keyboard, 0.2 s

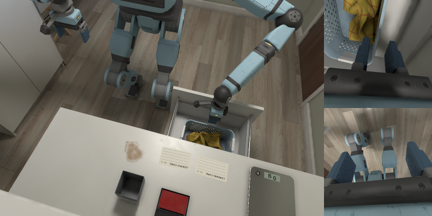R -326 582 674, 0 100 0, -96 0 26, 94. L 281 925 497, -3 99 -14, 26 15 95, 30. Camera 1659, 3 86 51, 100 -3 0

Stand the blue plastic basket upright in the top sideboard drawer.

L> d5 r47
